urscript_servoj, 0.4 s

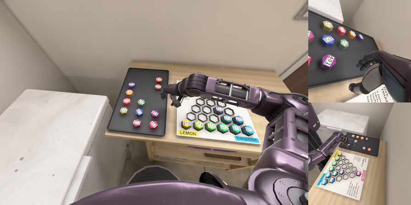R joints 64 55 -76 125 53 -62 37, 448 -103 929, 0 -1 -100, 81 59 -1, 41, tips 13 13 105, 20 66 106, 5 66 106, -9 34 55, -18 32 50. Torso joints 676. Base. Camera 123 -8 1386, 57 -4 -82, -8 -100 0
servoj([1.1243, 0.9583, -1.3293, 2.1811, 0.9197, -1.0784, 0.6451])
rq_move(125)
set_thumb([0.013, 0.013, 0.105])
set_index([0.020, 0.066, 0.106])
set_middle([0.005, 0.066, 0.106])
set_ring([-0.009, 0.034, 0.055])
set_little([-0.018, 0.032, 0.050])
set_torso([0.676])
set_base([0.000, 0.000, 0.0000])

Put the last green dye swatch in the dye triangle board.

servoj([1.1844, 0.6332, -1.3766, 1.9752, 0.8945, -1.1197, 0.6417])
set_middle([0.005, 0.067, 0.106])
set_ring([-0.009, 0.033, 0.055])
set_torso([0.674])
set_base([0.000, 0.000, -0.0002])
